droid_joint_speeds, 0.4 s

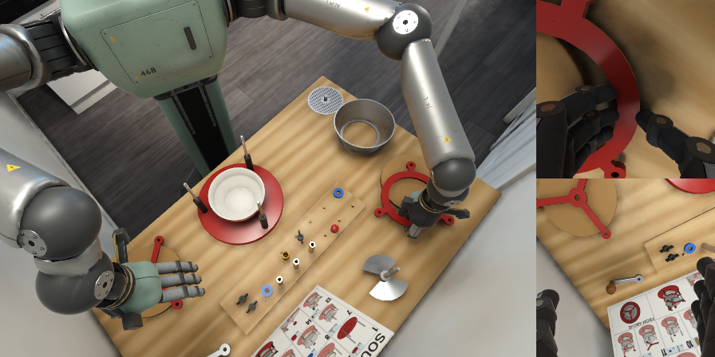R joints 128 19 -127 81 -73 38 56, 606 -170 284, 0 0 -100, 0 100 0, 126, tips 0 -75 145, 23 74 147, 0 74 147, -23 74 147. L joints 94 41 -122 58 -65 18 -110, 628 440 25, 0 0 -100, 77 -64 0, 14, tips 0 19 145, 23 -17 146, 0 -13 146, -23 -18 147. Torso joints 778. Base. Camera 745 38 873, -42 10 -90, 37 92 -7

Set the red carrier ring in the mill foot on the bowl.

[0.00, 0.00, 0.00, 0.01, 0.00, 0.00, 0.00, 0.00, 0.000, 0.000, 0.000, 0.000, 0.000, 0.000, 0.000, 0.000, 0.000, 0.000, 0.000, 0.000, 0.13, 0.04, 0.01, 0.08, -0.12, 0.01, 0.00, 1.00, 0.000, -0.009, -0.006, 0.000, 0.009, -0.004, 0.000, 0.010, -0.004, 0.000, 0.007, -0.003, 0.000, 0.000, 0.000, 0.000]
